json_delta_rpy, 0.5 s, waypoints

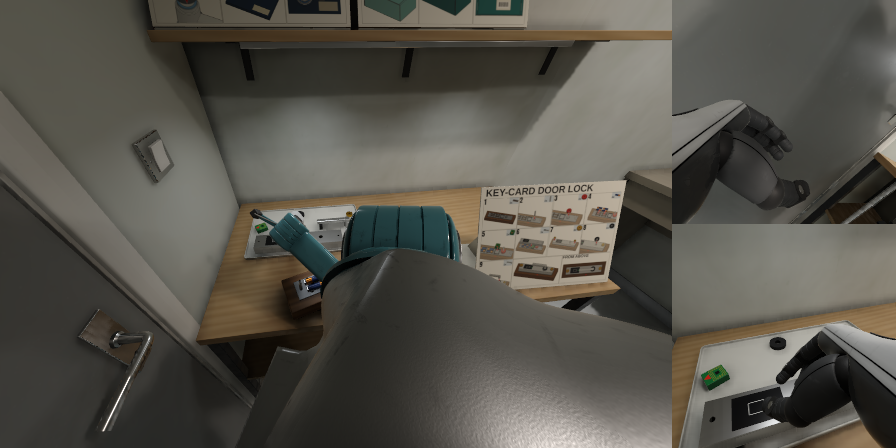R 381 -553 915, 63 -17 -76, -26 -97 -1, 11, tips 16 29 124, 15 65 126, 7 43 74. L 117 267 790, 34 -92 -18, -94 -35 -1, 38, tips 15 -20 124, 21 -74 125, 4 -74 125. Base. Head -76 40. Camera 81 -82 1396, 19 -74 -65, -97 -25 0

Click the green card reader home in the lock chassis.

{"right": {"position": {"x": 102.0, "y": -46.8, "z": -30.9}, "rotation": {"roll": 0.5, "pitch": 2.4, "yaw": -28.9}, "thumb": {"thumb_x": 0.1, "thumb_y": -0.5, "thumb_z": 0.1}, "index": {"index_x": -0.1, "index_y": -0.2, "index_z": -0.1}, "middle": {"middle_x": -0.1, "middle_y": 0.2, "middle_z": 0.3}}, "left": {"position": {"x": 0.2, "y": 0.3, "z": 0.0}, "thumb": {"thumb_x": 0.0, "thumb_y": 0.7, "thumb_z": 0.2}, "index": {"index_x": 0.0, "index_y": -0.2, "index_z": 0.0}, "middle": {"middle_x": -0.1, "middle_y": -0.3, "middle_z": 0.1}}, "base": {"forward": 0.0, "left": -0.1, "turn_left": 0.0}}
